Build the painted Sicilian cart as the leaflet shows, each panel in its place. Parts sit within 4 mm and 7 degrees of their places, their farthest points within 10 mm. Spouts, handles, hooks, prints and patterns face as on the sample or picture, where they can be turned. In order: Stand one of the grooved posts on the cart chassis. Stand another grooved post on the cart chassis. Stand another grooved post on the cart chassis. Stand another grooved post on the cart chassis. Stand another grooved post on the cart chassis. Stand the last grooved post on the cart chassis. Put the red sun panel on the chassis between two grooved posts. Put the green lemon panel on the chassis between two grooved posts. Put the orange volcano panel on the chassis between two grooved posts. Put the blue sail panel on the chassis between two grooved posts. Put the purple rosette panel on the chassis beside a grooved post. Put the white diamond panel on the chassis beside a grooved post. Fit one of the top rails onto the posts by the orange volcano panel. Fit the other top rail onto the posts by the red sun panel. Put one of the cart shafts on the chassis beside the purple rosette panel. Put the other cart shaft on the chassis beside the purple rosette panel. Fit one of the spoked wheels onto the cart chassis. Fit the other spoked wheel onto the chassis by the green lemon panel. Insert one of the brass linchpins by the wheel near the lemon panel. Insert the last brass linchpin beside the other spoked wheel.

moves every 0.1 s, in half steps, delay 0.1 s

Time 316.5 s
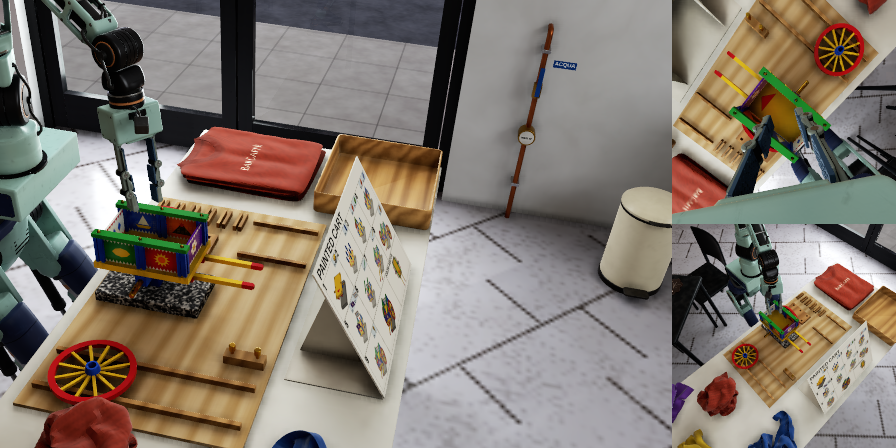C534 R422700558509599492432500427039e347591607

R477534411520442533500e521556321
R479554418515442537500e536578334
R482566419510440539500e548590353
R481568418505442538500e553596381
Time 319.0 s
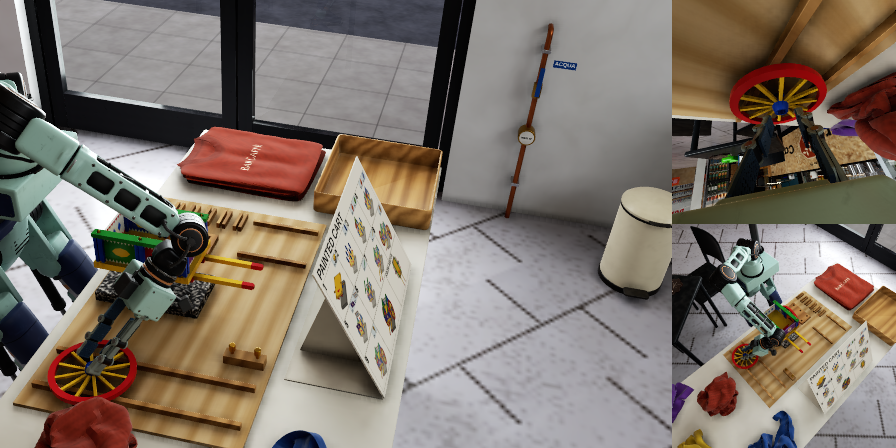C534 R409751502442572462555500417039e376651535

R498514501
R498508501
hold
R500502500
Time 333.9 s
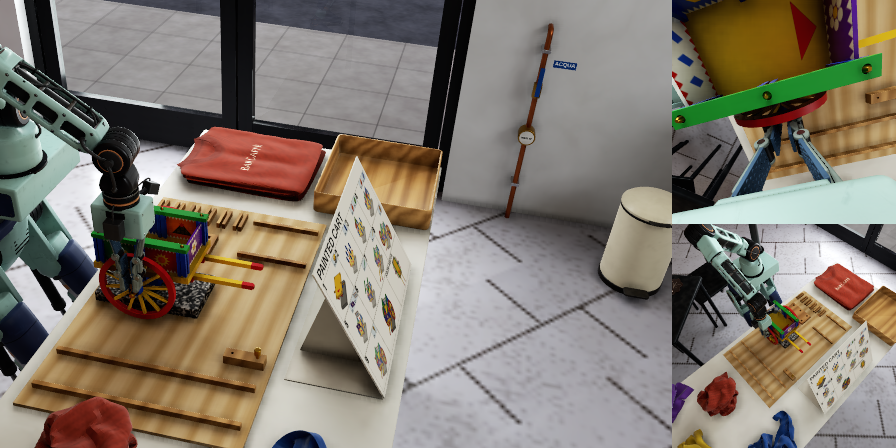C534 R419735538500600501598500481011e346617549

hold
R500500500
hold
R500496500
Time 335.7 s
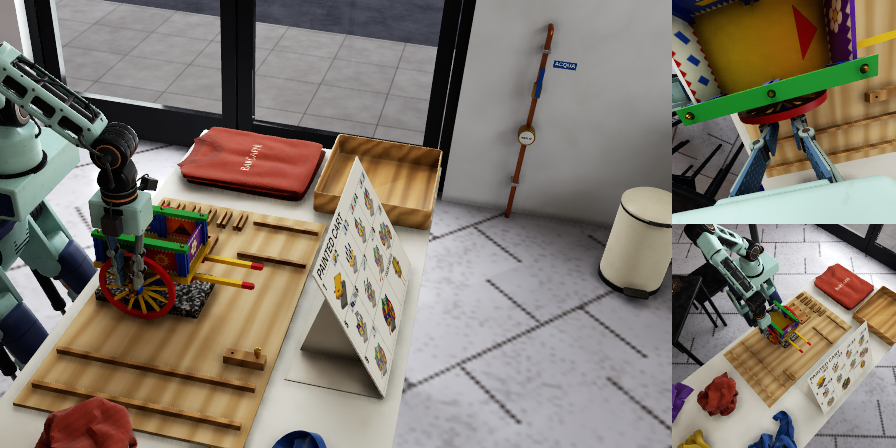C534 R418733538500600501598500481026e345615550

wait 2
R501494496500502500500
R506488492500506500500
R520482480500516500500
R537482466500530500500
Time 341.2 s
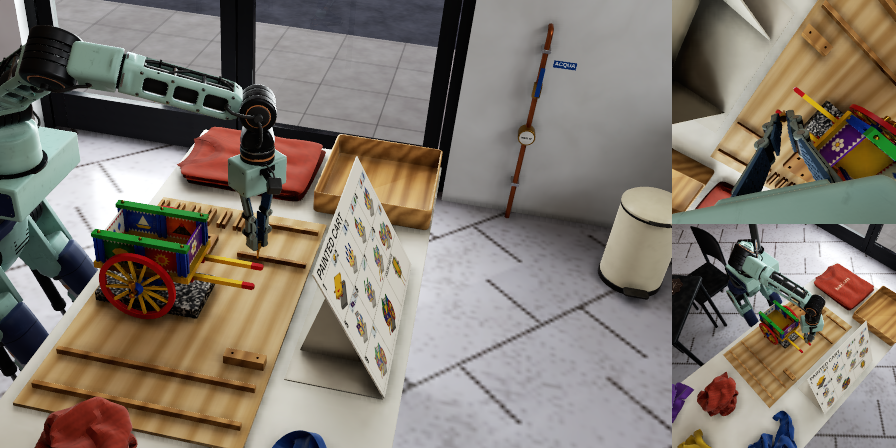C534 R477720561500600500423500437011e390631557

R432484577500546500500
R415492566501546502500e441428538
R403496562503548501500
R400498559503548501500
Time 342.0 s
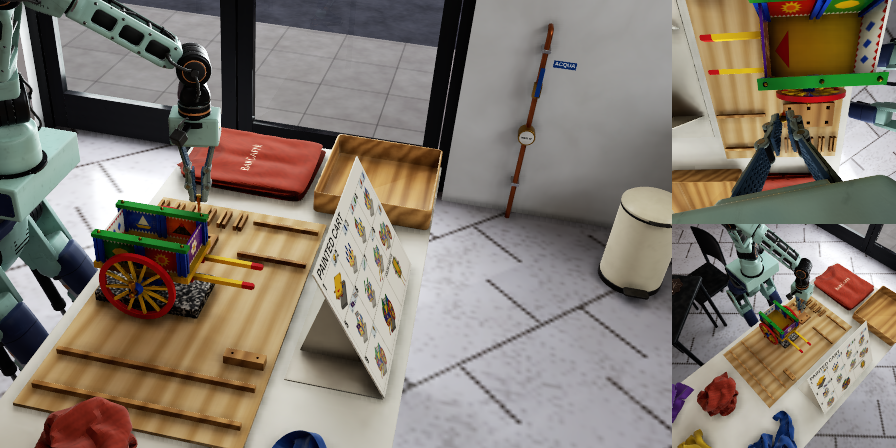C534 R439716592500600500400500505011e363600580

R451532505503522501500
R471534491503510501500
R489526487
R496516489500502500500
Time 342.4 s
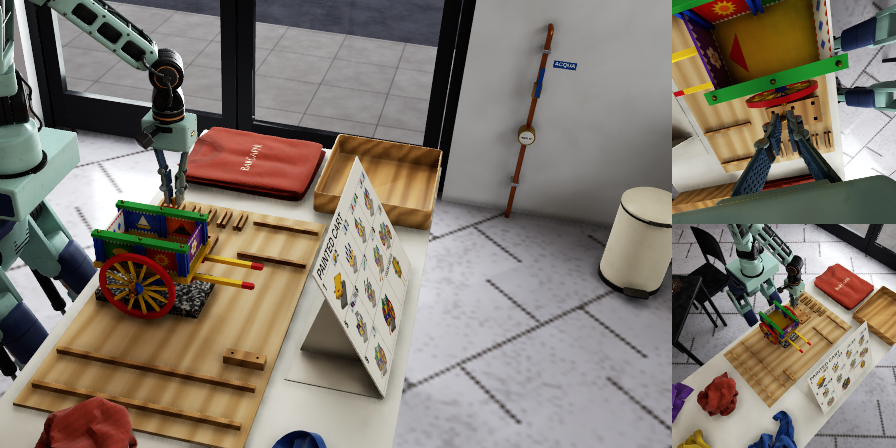C534 R429723593500600501402499519011e361599581

hold
hold
hold
hold
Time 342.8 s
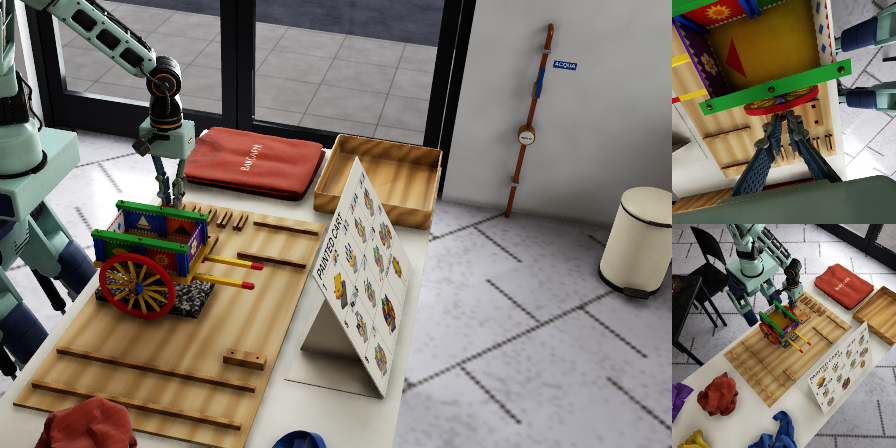C534 R429724592500600501402500519011e361599581

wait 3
R500508500
R500516500
R501524502e518506496
R503528501e520508495
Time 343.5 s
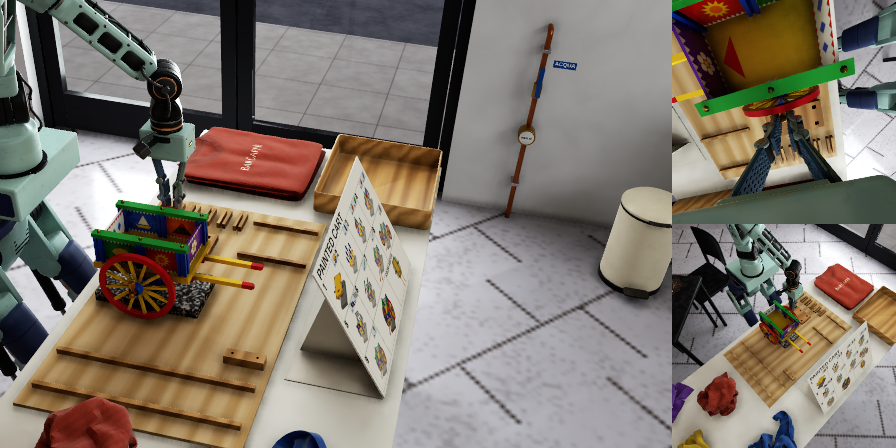C534 R429726592500600501402500519011e362600580

R502524499
R500516500
R500510500
R500506500
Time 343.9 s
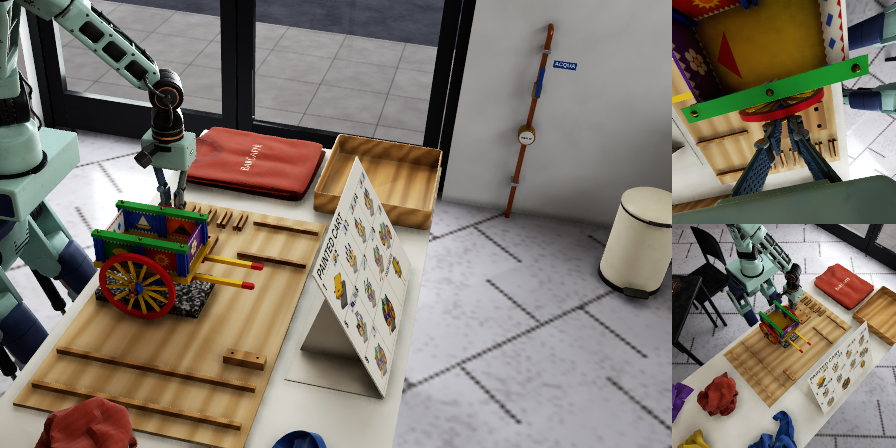C534 R430731592500600501402500519011e366602578

hold
hold
R500504500
R500508500
R500512500
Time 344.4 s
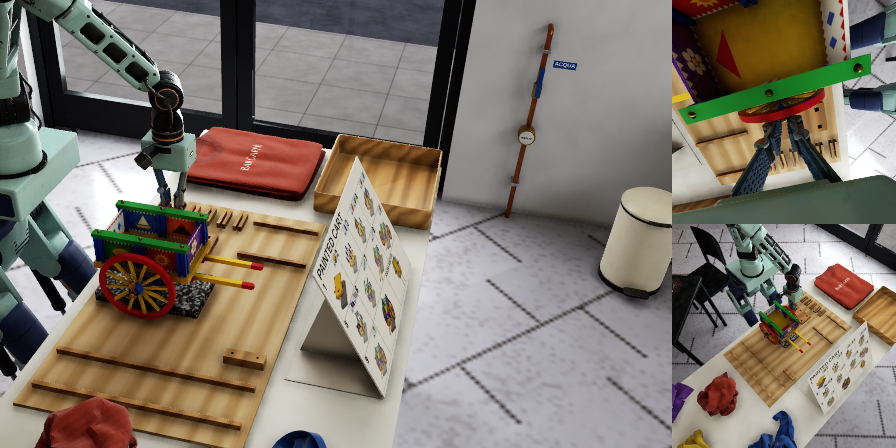C534 R429732592500600501402500520011e366602578

R502514499
R502512499
R502508499
hold
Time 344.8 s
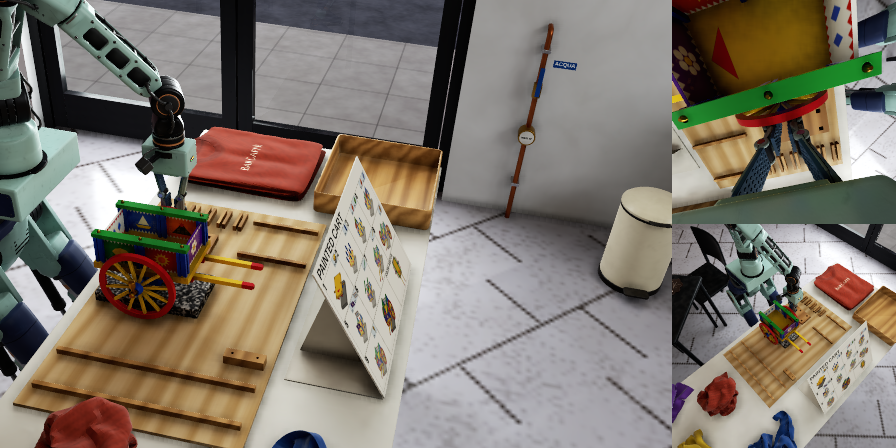C534 R430734592500600501402500520011e368603577

R500500500500500500510
R500500500500500500505
hold
hold
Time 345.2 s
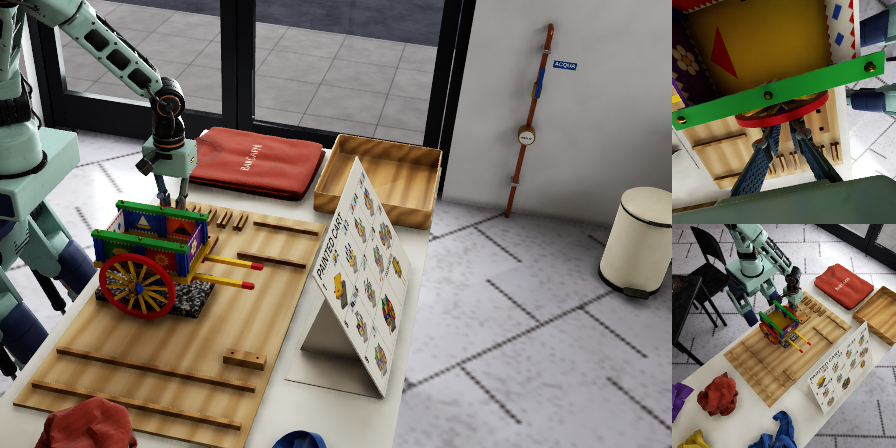C534 R430735592500600501402500519021e369603577

hold
hold
hold
R500496500
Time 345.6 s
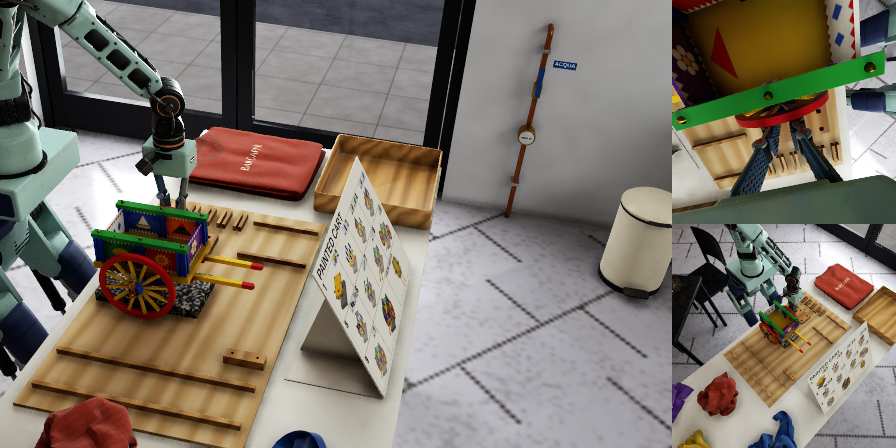C534 R430735592500600501402500519016e368603577

R500492500
R500490500
R498492501
R496494501
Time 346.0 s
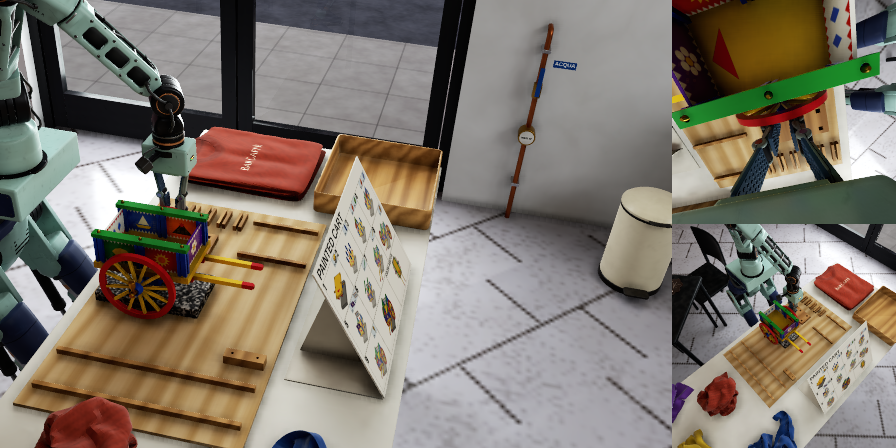C534 R430733592500600501402500519016e367602577

R496498501
R496500501
hold
hold
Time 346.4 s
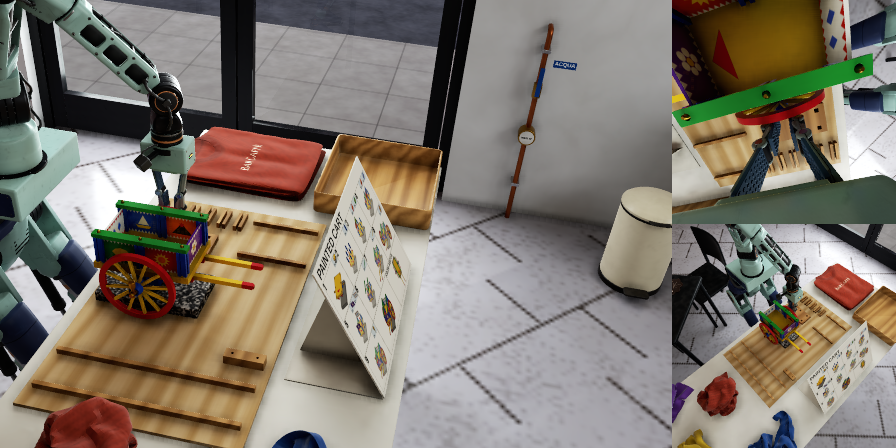C534 R429733592500600501402500519016e367602578

hold
hold
R500500500500500500510
hold
hold
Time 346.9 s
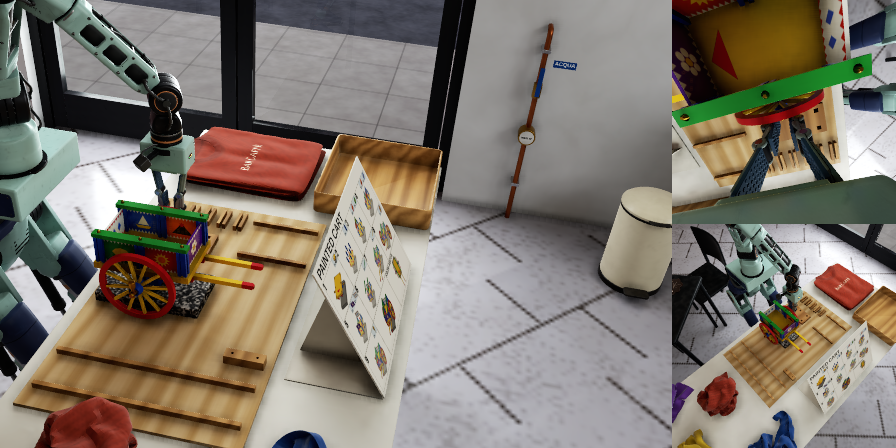C534 R429733592500600501402500519018e366602578

hold
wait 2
R501492502
R499478504
R501454508
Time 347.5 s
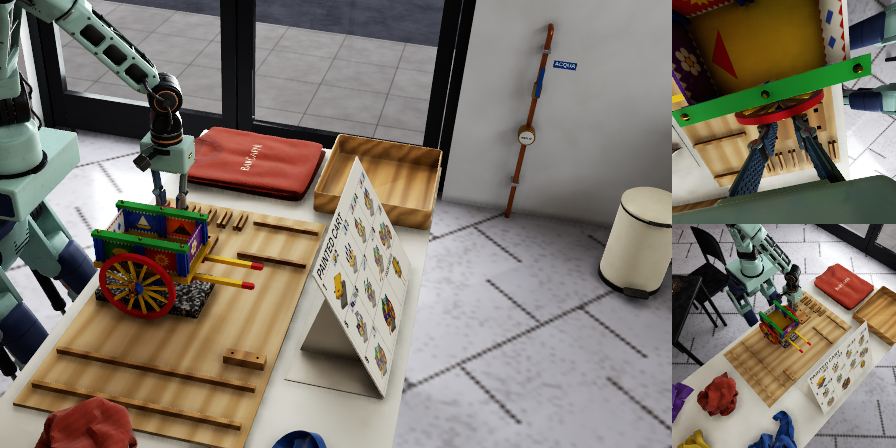C534 R429732592500600501402500520026e366602578

R502430512500500500540
R503406514500500500540
R503390514500500500540
R502392512501500502540e452472581
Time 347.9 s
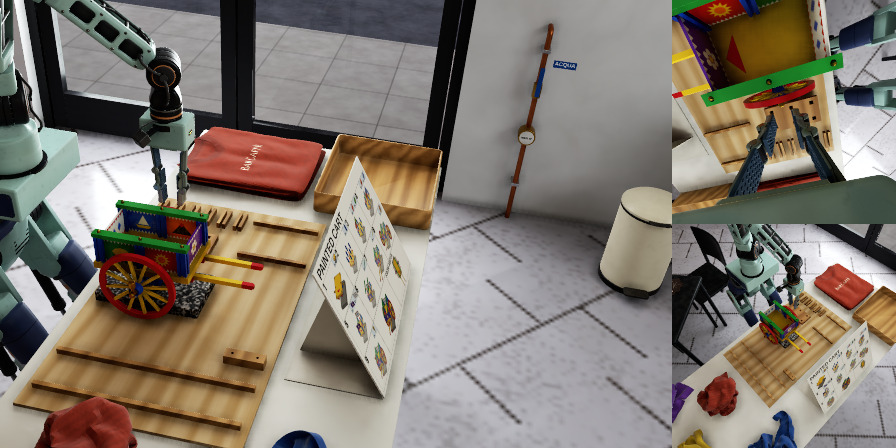C534 R429718594500600500402500520033e357597586

R501402510501498502540e464478583
R503430508501498502540
R501460504501500502537
R500482500
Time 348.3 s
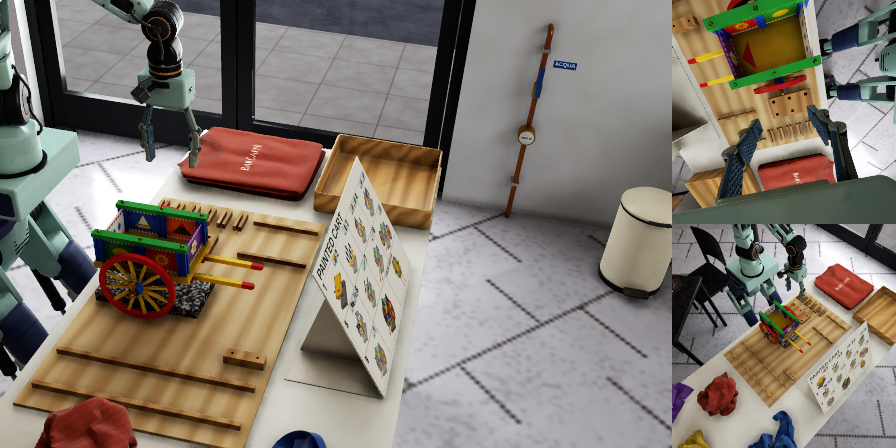C534 R430697597500600500402500519087e349592602

hold
hold
hold
hold
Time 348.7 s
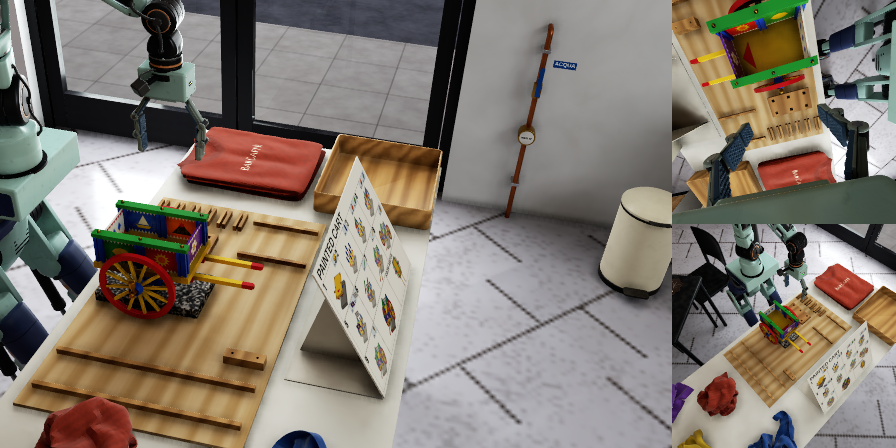C534 R430695597500600501402500519109e349592604

hold
hold
hold
hold
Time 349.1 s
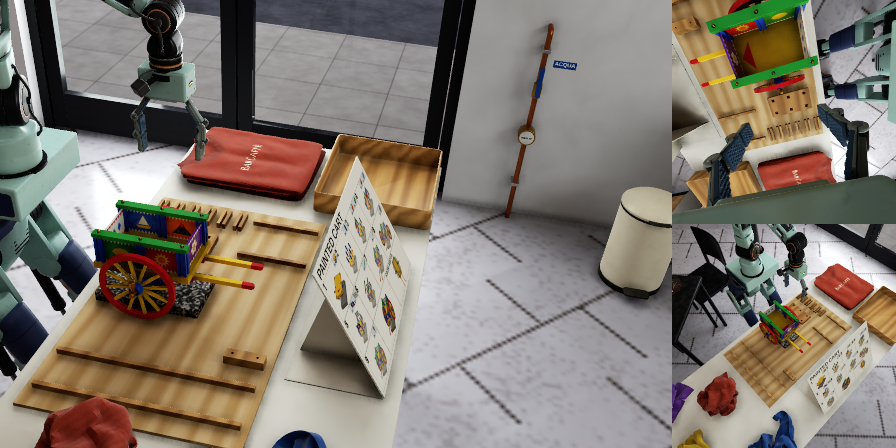C534 R430695597500600501402500519109e349592604

hold
hold
hold
hold
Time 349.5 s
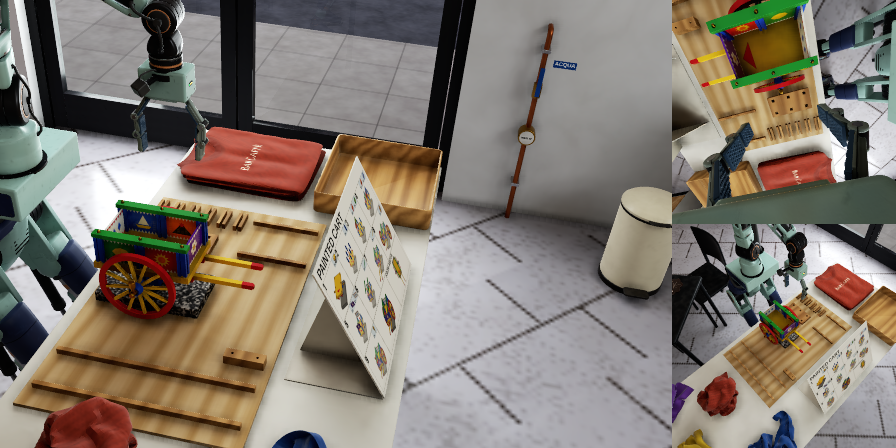C534 R430695597500600501402500519109e349592604

done
